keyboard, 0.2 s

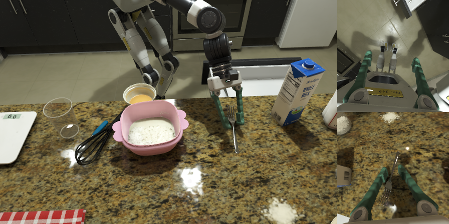R 199 611 524, 22 76 -61, -94 0 -34, 33. L 90 271 1225, 0 100 0, -69 -1 -72, 124. Camera 1564, -2 73 69, 100 2 0

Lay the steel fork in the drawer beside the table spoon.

R> d4 f16 q1
